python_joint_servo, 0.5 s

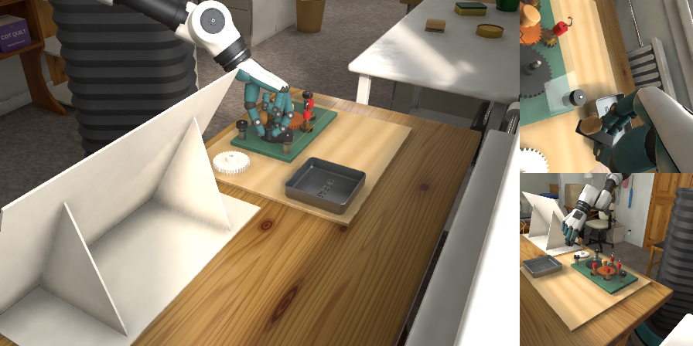R joints -27 62 90 32 -28 10, 348 -598 100, 1 -35 -94, 100 9 -3, 7, tips 15 37 123, 23 57 125, 6 60 125, -10 42 56, -22 41 51. Torso joints 417. Base. Camera 305 -1421 550, 3 83 -56, 100 -3 1
arm.servo_j([-0.466, 1.075, 1.579, 0.562, -0.490, 0.168])
arm.gripper.move(0.007)
arm.move_thumb(0.015, 0.037, 0.123)
arm.move_index(0.023, 0.057, 0.125)
arm.move_middle(0.006, 0.060, 0.125)
arm.move_ring(-0.010, 0.042, 0.056)
arm.move_little(-0.022, 0.041, 0.051)
torso.move(0.417)
base.move(0.000, 0.000, 0.000)

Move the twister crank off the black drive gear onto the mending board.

arm.servo_j([-0.287, 0.842, 1.372, 0.295, -0.510, 0.202])
arm.gripper.move(0.000)
arm.move_thumb(0.017, 0.054, 0.117)
arm.move_index(0.022, 0.048, 0.122)
arm.move_middle(0.006, 0.052, 0.121)
arm.move_ring(-0.010, 0.043, 0.056)
arm.move_little(-0.021, 0.041, 0.052)
